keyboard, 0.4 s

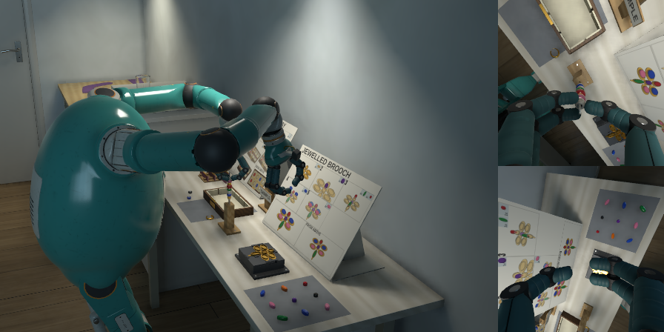R 123 577 1409, 33 94 6, -70 29 -65, 22, tips 0 -20 130, 12 19 131, -12 19 130. L -52 670 1704, 0 100 -1, 98 0 -19, 5, tips 0 13 129, 12 -11 130, -12 -7 130. Base. Camera 846, 1 34 94, 100 -2 0

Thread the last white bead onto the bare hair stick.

L> z11 thumb 0 7 0 index 0 -7 1 middle 0 -6 0
